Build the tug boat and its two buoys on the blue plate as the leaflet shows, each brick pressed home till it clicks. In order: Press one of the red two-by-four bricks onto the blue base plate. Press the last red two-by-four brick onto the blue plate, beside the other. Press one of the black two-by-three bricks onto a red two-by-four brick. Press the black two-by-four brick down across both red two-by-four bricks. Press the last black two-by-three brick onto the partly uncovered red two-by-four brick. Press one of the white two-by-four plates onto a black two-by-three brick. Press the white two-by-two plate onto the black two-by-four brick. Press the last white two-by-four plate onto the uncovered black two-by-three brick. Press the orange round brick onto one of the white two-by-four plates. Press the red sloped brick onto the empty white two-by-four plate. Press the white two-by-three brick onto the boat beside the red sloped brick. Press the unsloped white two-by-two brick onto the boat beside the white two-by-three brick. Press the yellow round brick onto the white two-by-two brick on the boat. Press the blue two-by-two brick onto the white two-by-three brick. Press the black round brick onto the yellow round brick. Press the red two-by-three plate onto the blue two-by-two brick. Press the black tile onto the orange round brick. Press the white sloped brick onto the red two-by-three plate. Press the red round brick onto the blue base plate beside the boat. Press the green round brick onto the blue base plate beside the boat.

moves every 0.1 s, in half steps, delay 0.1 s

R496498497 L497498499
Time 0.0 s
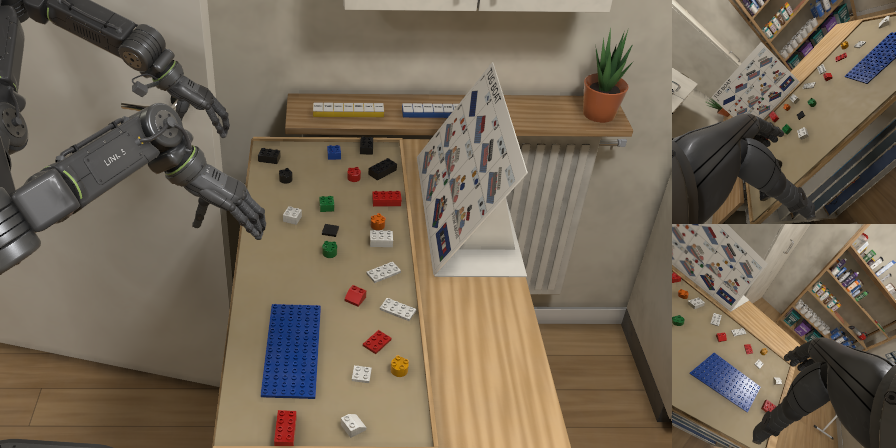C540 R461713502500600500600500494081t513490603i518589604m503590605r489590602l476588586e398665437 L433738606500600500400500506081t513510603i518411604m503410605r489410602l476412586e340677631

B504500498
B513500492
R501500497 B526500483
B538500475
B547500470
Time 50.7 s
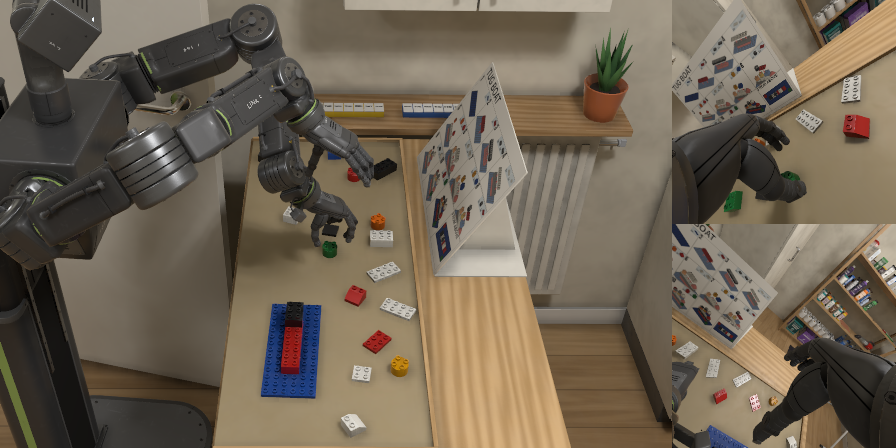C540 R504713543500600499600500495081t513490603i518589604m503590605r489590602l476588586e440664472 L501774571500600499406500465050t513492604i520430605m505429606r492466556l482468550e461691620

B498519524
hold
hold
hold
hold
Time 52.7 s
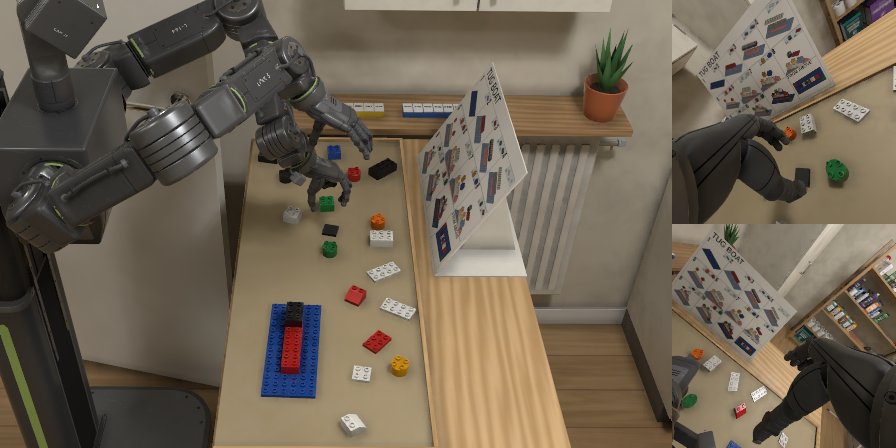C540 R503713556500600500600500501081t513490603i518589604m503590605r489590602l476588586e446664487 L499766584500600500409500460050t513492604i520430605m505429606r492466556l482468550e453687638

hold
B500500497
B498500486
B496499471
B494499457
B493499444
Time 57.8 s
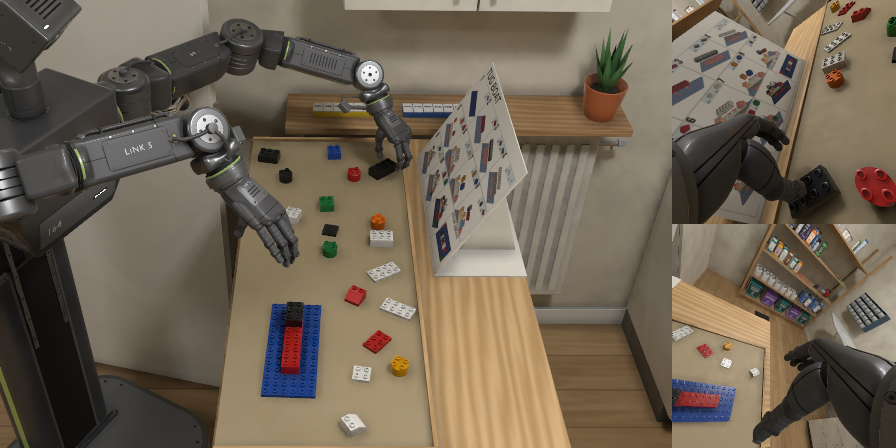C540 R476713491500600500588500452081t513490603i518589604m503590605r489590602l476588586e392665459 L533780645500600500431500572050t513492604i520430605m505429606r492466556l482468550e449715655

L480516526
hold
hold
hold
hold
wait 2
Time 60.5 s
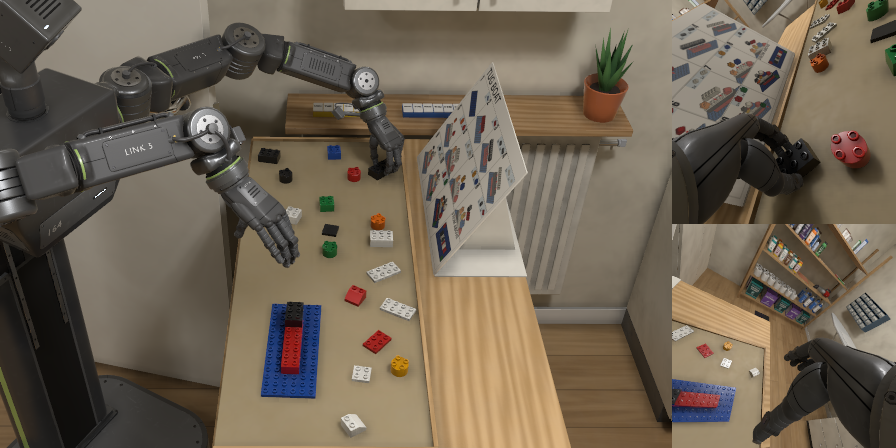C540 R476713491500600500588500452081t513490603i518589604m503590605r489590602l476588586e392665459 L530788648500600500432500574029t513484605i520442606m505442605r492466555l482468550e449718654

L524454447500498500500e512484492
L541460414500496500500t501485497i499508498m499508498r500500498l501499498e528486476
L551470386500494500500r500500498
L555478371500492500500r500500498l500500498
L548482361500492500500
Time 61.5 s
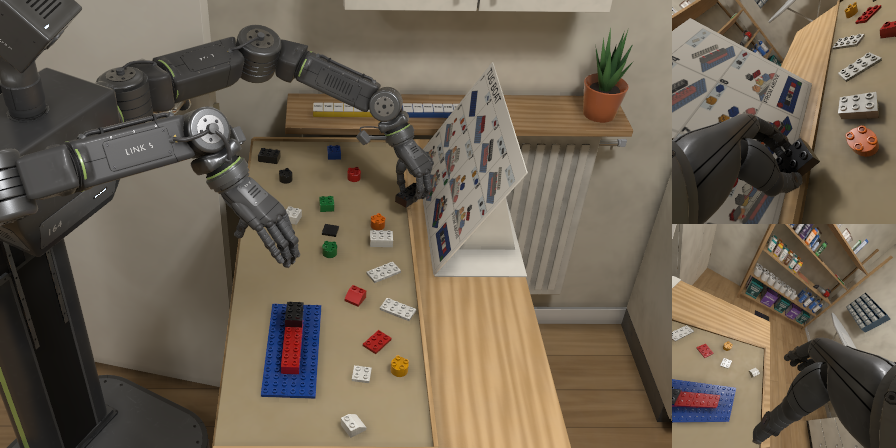C540 R476713491500600500588500452081t513490603i518589604m503590605r489590602l476588586e392665459 L544779609500600501427499568027t513482604i520443605m505443605r492466549l482467544e459713644

L462484356497492499500e524470468
L447484358500492500500e520470469
L432484364498492501500r499499499l500499499e515480477
L420482370500492500500e515484477
L412484377498492501500
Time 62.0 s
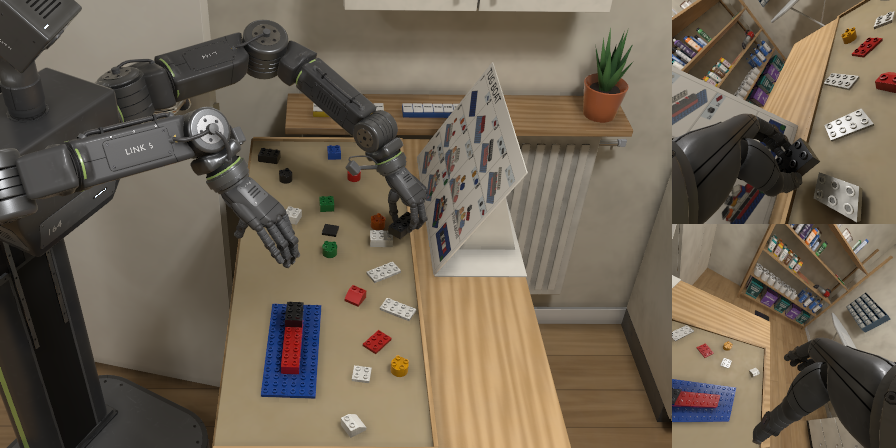C540 R476713491500600500588500452081t513490603i518589604m503590605r489590602l476588586e392664459 L537776580500600501424500565027t513482604i520443605m505443605r492465548l482466543e464708638

L406484382498492501500
L401486387498492501500
L394486390500492500500
L390486395500492500500
L383488400500492500500e525490449
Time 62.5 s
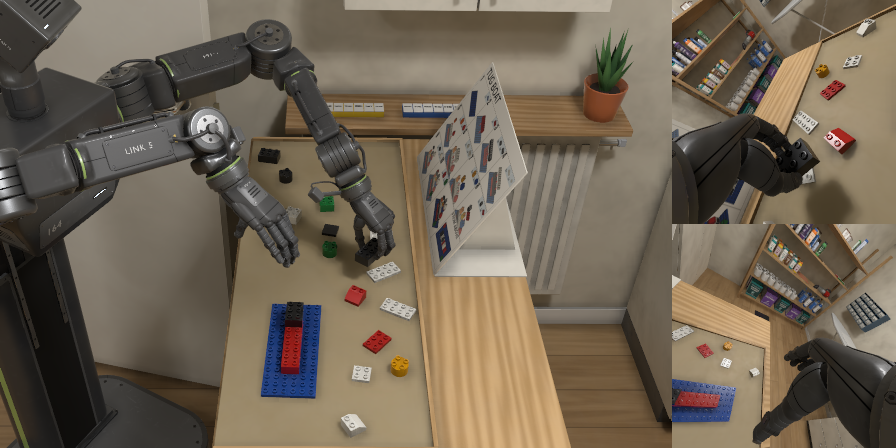C540 R476713491500600500588500452081t513490603i518589604m503590605r489590602l476588586e392664459 L519774556500600501420500560027t513482604i520443605m505443605r491464547l482465543e467705633

L381488404497492499500e527488439
L378488408498492501500
L377488410498492501500
L376490416500492500500
L376490420500494500500e526486401
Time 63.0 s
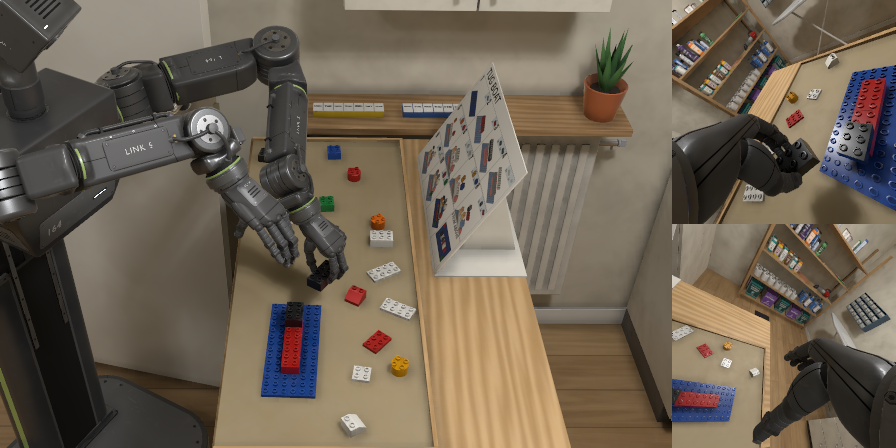C540 R476713491500600500588500452081t513490603i518589604m503590605r489590602l476588586e392664459 L495771536500600500417500556027t513482604i520443605m505443605r491464547l482465543e472703622

L381490426500494500500e521482392
L398492438500494500500e516480404
L419494452e508480415
L450496472e503482449
hold
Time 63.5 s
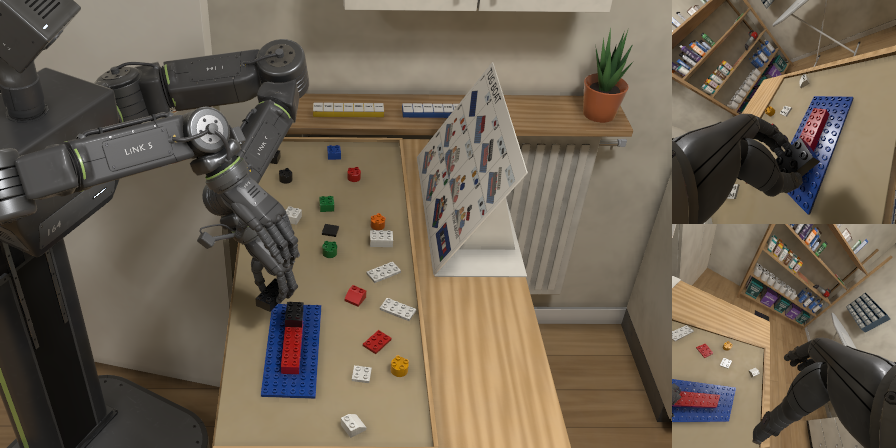C540 R476713490500600500588500452081t513490603i518589604m503590605r489590602l476588586e392664459 L473770522501600500414500552027t513482604i520443605m505443605r491464547l482465543e476701602

hold
Lt500484496
hold
hold
hold
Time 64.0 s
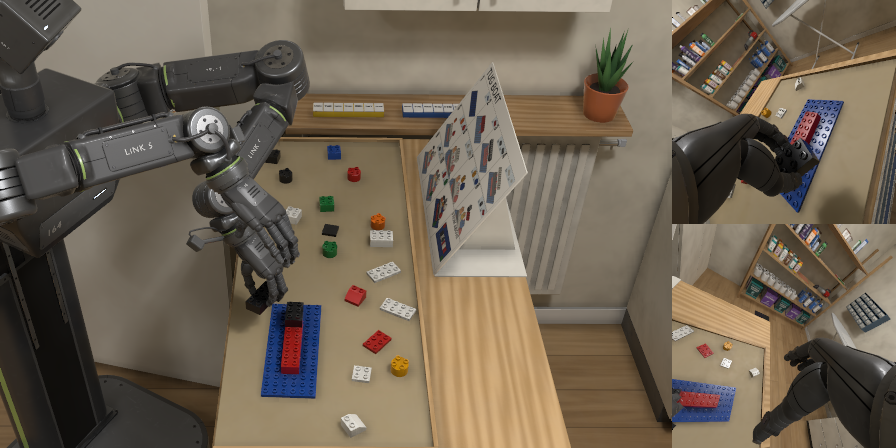C540 R476713491500600500588500452081t513490603i518589604m503590605r489590602l476588586e392665459 L470770520500600500414500551027t512482604i520443605m505443605r491464547l482465543e476699599

L497500499
hold
L498500501
L498500501
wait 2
B501497503
B504490510
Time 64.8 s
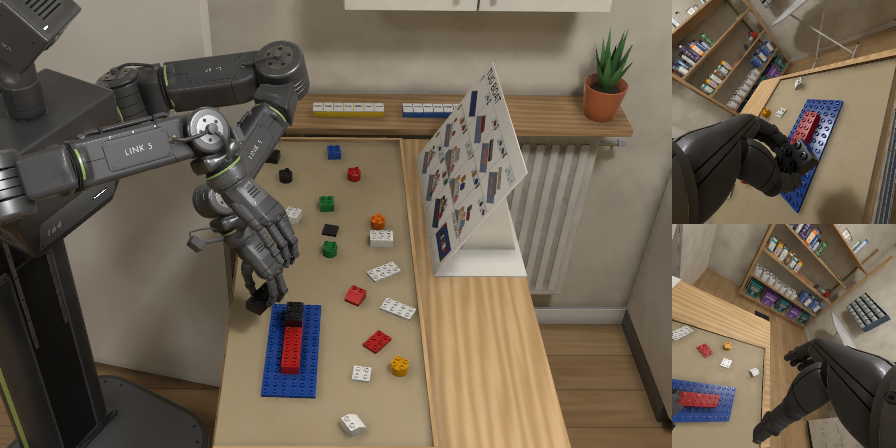C540 R476713491500600500588500452081t513490603i518589604m503590605r489590602l476588586e392665459 L470770520500600500414500551027t512482604i520443605m505443605r491464547l482465543e476699599

B509479522
B515468534
B519458545
B523450554
B526444561
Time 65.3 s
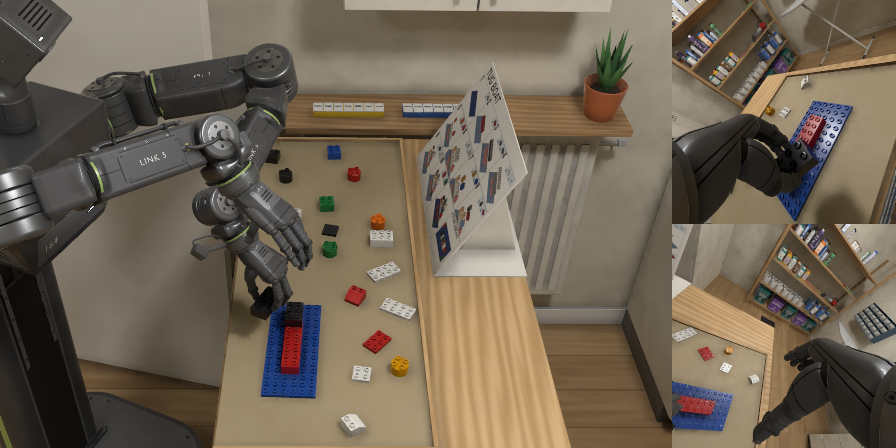C540 R481713488500600500592500460081t513490603i518589604m503590605r489590602l476588586e400665449 L472770517500600500410500543027t512482604i520443605m505443605r491464547l482465543e471699595

B529440565
B530439566
B530439566
B528442563
B525447558
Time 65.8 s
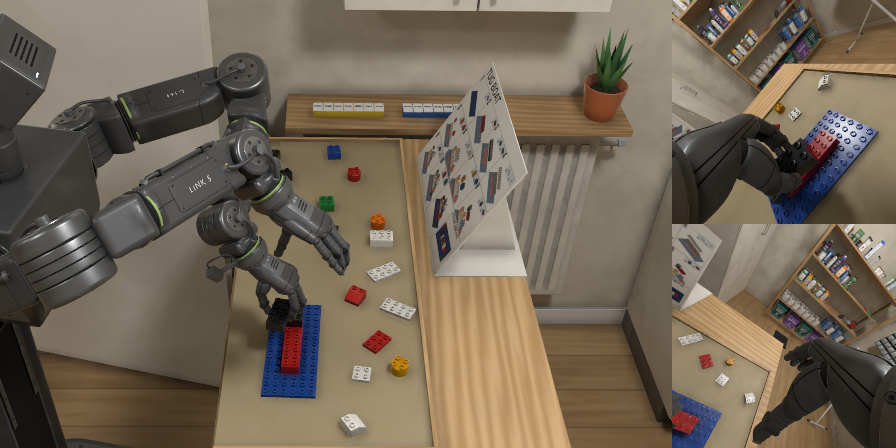C540 R495713483500600500599500485081t513490603i518589604m503590605r489590602l476588586e424665427 L479770509500600500402500519027t512482604i520443605m505443605r491464547l482465543e459699587

B521454550
B517462541
B513472530
B508484517
Lt502484496
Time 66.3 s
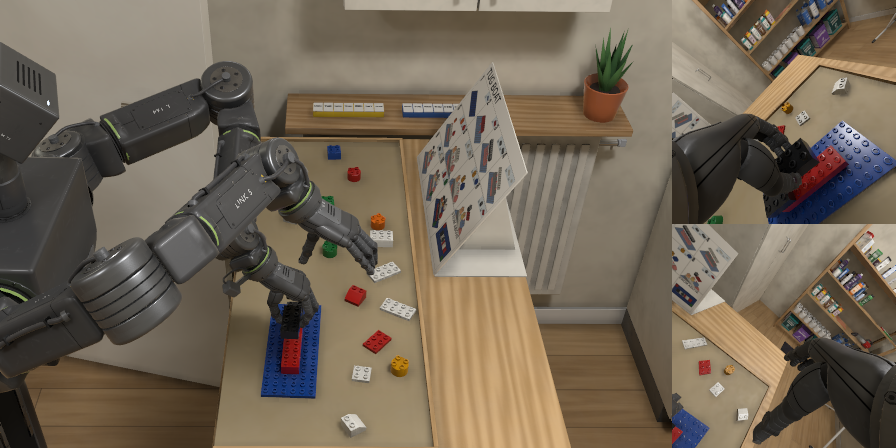C540 R504713482500600500600500500081t513490603i518589604m503590605r489590602l476588586e444664415 L485770505500600501400500504027t512482604i520443605m505443605r491464547l482465543e452699578

hold
hold
hold
hold
L500508500500498500500
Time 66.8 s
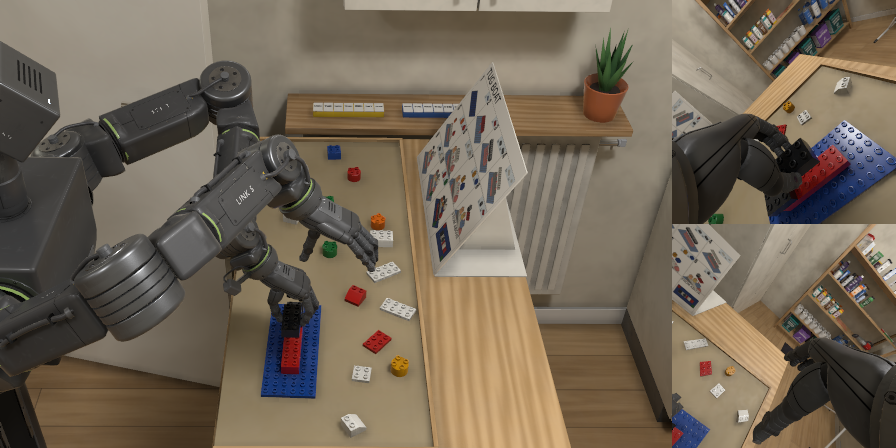C540 R504712483500600500600500500081t513490603i518589604m503590605r489590602l476588586e445664415 L484770506500600500400500504027t513482604i520443605m505443605r491464547l482465543e452699578

L498516505
L497526508500496500500
L496528506
L496524502
hold
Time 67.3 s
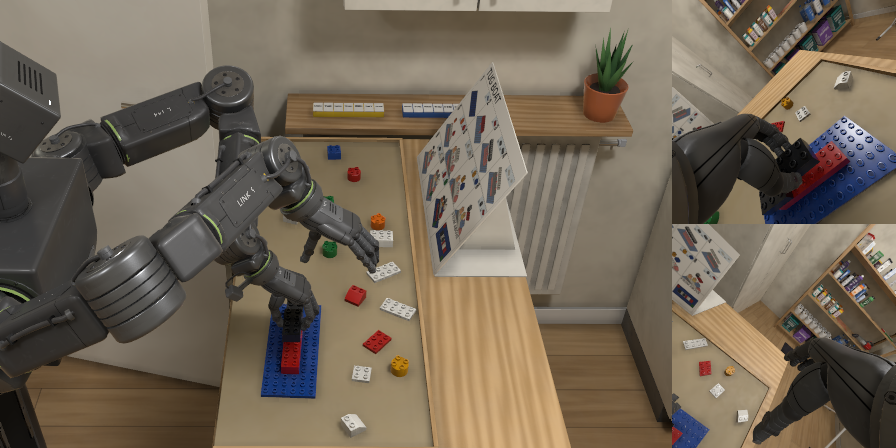C540 R504713483500600500600500500081t513490603i518589604m503590605r489590602l476588586e445665415 L484774507500600500400500502027t513482604i520443605m505443605r491464547l482465543e452701578

hold
hold
hold
hold
R497498499
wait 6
L498512501500502500500
L498524501500504500500
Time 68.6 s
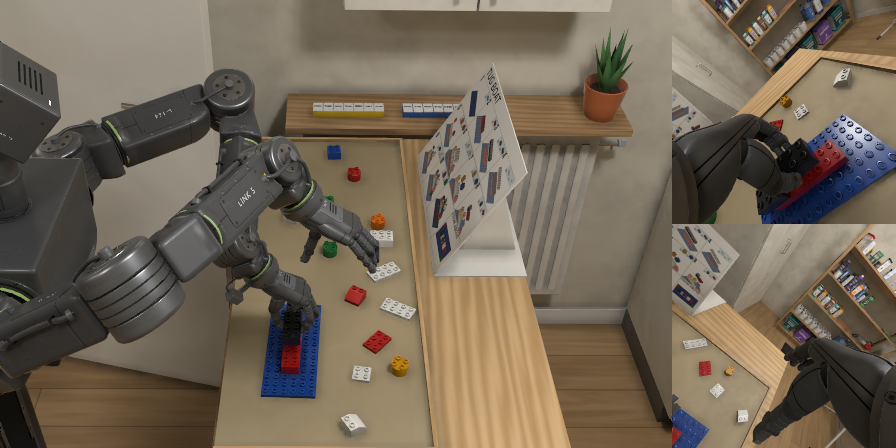C540 R504713483500600500600500500081t513490603i518589604m503590605r489590602l476588586e445665415 L484775507500600500400500502027t513482604i520443605m505443605r491464547l482465543e452703578

L497528504
L498524505
L498518505
L497514504
L498510501
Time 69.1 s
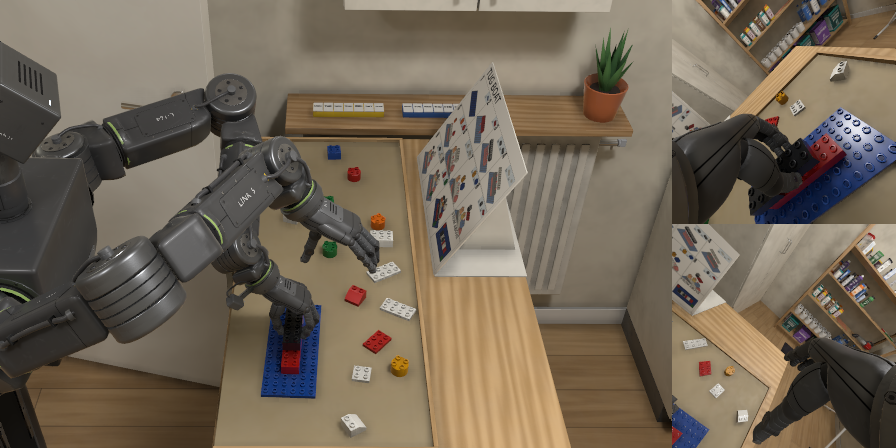C540 R504713483500600500600500500081t513490603i518589604m503590605r489590602l476588586e445665415 L485779508500600500400500504027t513482604i520443605m505443605r491464547l482465543e452706578

L498508501
L497508499
L497508499
hold
hold
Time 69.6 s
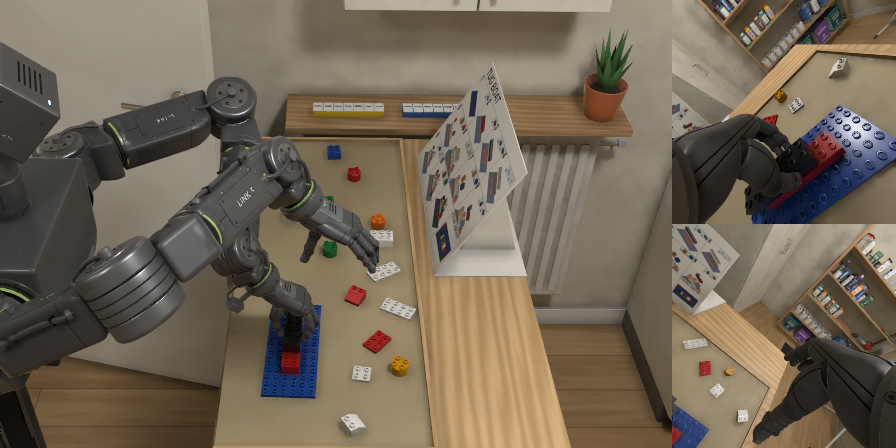C540 R504712483500600500600500500081t513490603i518589604m503590605r489590602l476588586e445664415 L485781508500600500400500504026t513482604i520443605m505443605r491464547l482465543e453707578

hold
L499502498e503492496
L499498498e503490496
Le502496495
L497498499
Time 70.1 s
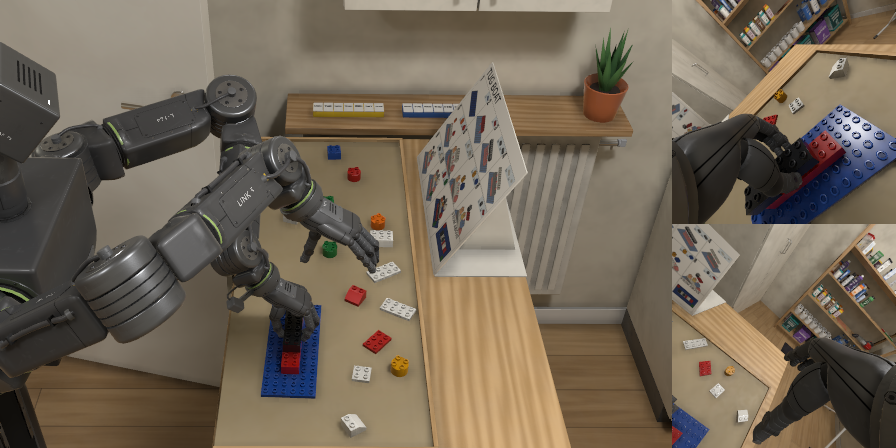C540 R504713483500600500600500500081t513490603i518589604m503590605r489590602l476588586e445665415 L485781508500600500400500504027t513482604i520443605m505443605r491464547l482465543e453706578

hold
L497500499
L497504499
L497506499
L497506499
hold
L497506499
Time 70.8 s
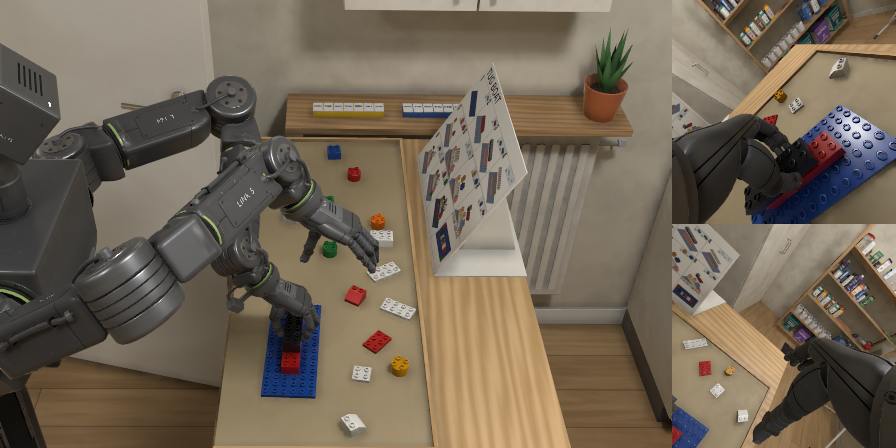C540 R504713483500600500600500500081t513490603i518589604m503590605r489590602l476588586e445665415 L485781508500600500400500504026t512482604i520443605m505443605r491464547l482465543e453706578

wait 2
L499502498
L499498498
hold
L497498499
hold
L497502499
L497504499
L497506499
L498506501
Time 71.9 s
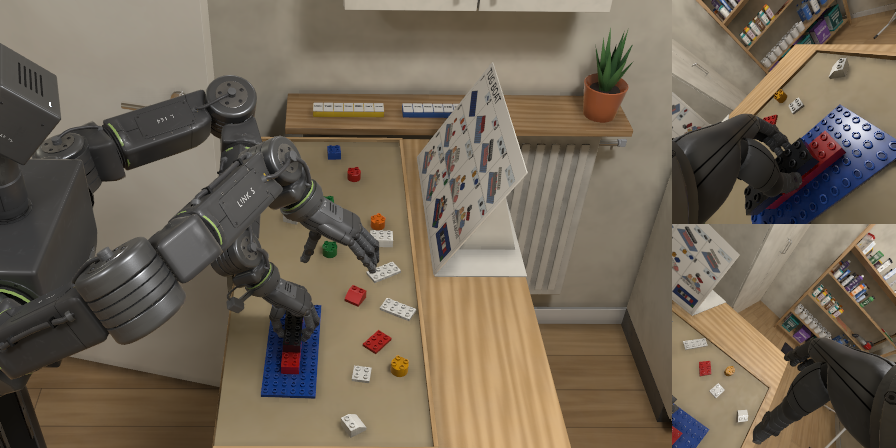C540 R504713483500600500600500500081t513490603i518589604m503590605r489590602l476588586e445665415 L485781508500600500400500504027t512482604i520443605m505443605r491464547l482465543e453706578

hold
L498506501
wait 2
L499502498
L499498498
hold
L498498501
hold
L498500501
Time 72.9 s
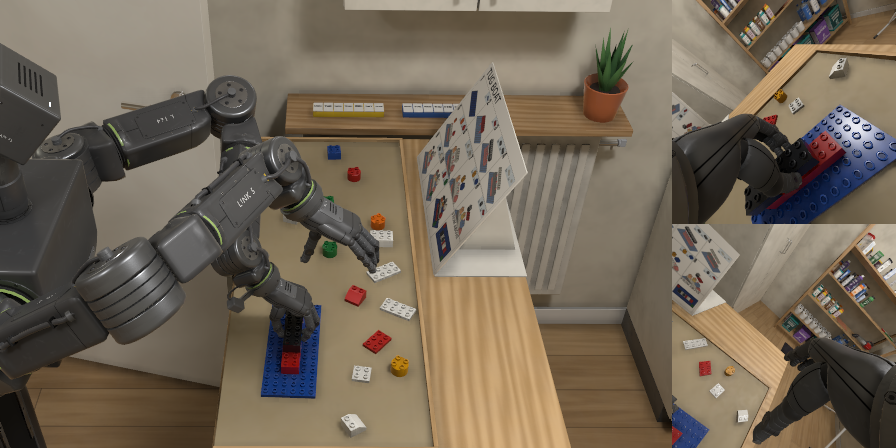C540 R504713483500600500600500500081t513490603i518589604m503590605r489590602l476588586e445665415 L485781508500600500400500504027t513482604i520443605m505443605r491464547l482465543e453706578

hold
Lt500484497i499507499m501507498
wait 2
L496502500
hold
L496502497
hold
L499502498
hold
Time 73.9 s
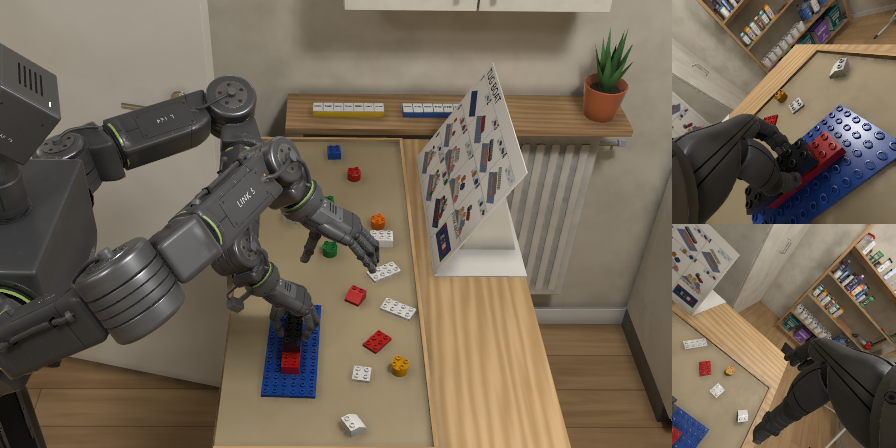C540 R504713483500600500600500500081t513490603i518589604m503590605r489590602l476588586e445665415 L485781508500600500400500504027t512482604i520442606m506442606r491464547l482465543e453706578

L500504500
L497508499
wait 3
L499502498t502485496m499507498
L499498498
L499498498500498500500
L497498499500496500500
L496500500
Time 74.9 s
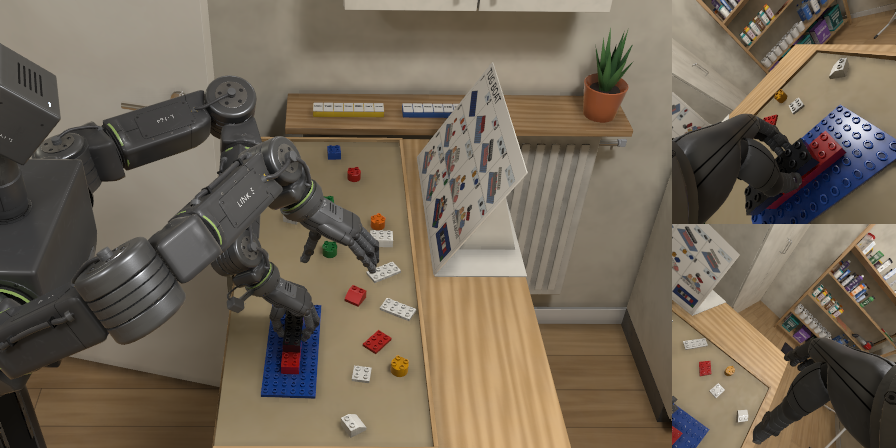C540 R504713483500600500600500500081t513490603i518589604m503590605r489590602l476588586e445665415 L485781508500600500400500504027t512482604i520442606m505442606r491464547l482465543e453707578

hold
L497502499500498500500
hold
L498500501
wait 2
L497500499
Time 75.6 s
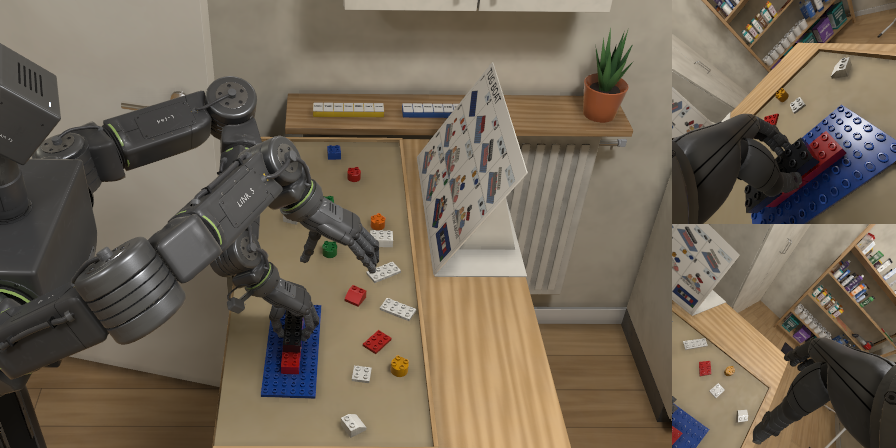C540 R504713483500600500600500500081t513490603i518589604m503590605r489590602l476588586e445665415 L484781508500600500400500502027t513482604i520442606m505442606r491464547l482465543e453707578

hold
hold
L499500498
L499502498
L499504498
L497506499
Le503498496
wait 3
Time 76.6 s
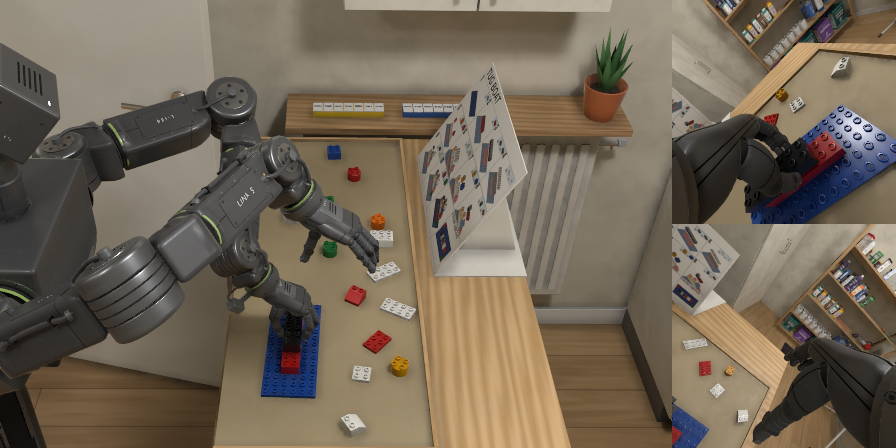C540 R504712483500600500600500500081t513490603i518589604m503590605r489590602l476588586e445665415 L484781508500600500400500502027t512482604i520442606m505442606r491464547l482465543e453706578

hold
L499502498
L499498498
L499498498500502500500
L497498499500504500500
hold
L497500499
hold
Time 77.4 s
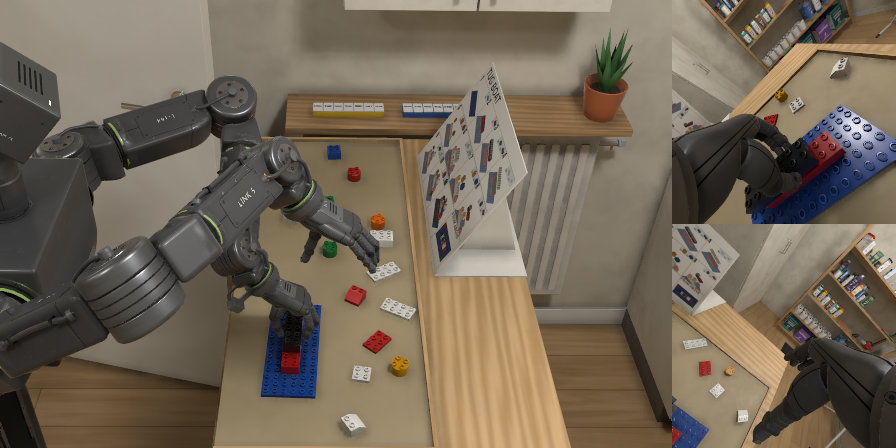C540 R504713483500600500600500500081t513490603i518589604m503590605r489590602l476588586e445665415 L484781508500600500400500503027t513482604i520442606m505442606r491464547l482465543e453706578

L500502500
L498502501
hold
hold
L497500499
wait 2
L499500498
L499502498
L499504498
L497506499
hold
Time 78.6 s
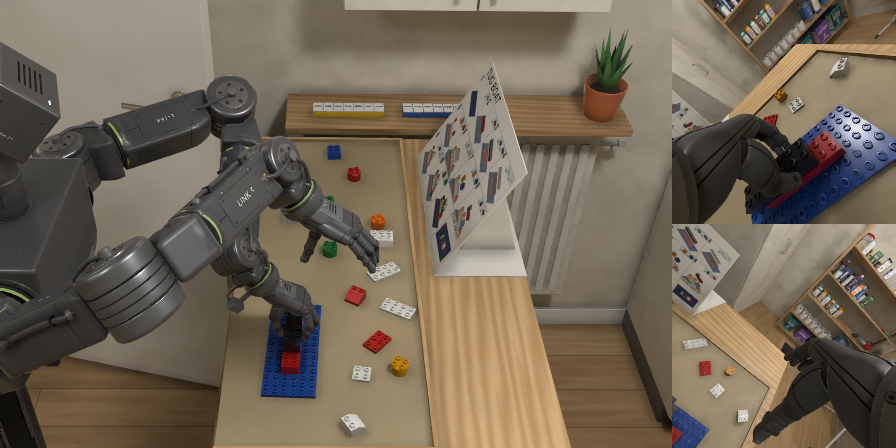C540 R504712483500600500600500500081t513490603i518589604m503590605r489590602l476588586e445665415 L484781508500600500400500503027t513482604i520442606m505442606r491464547l482465543e453706578

L498506501
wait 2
L497502499
L497498499
L498498501
L496498502
L496500502
hold
